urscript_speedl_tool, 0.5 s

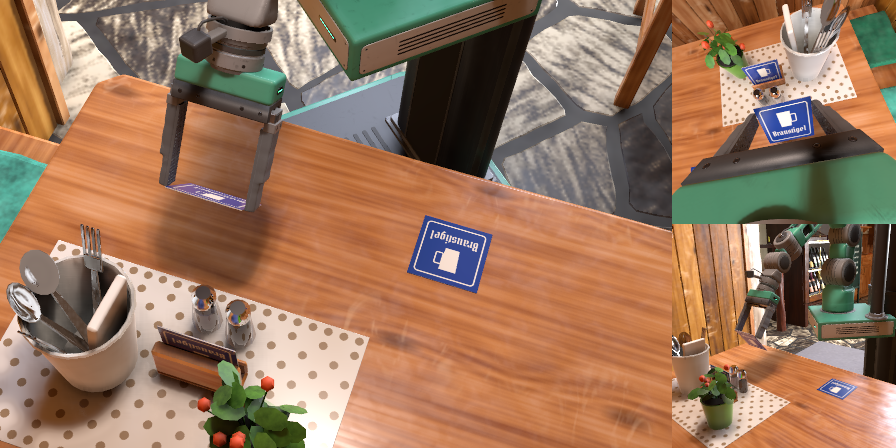R -105 855 582, -19 81 -56, -95 0 31, 92. Camera 1018, 4 85 53, 100 -4 0

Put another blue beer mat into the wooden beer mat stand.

speedl(in_tool([0.131, -0.057, 0.055, 0.00, 0.67, 0.01]), a=5)
rq_move(47)
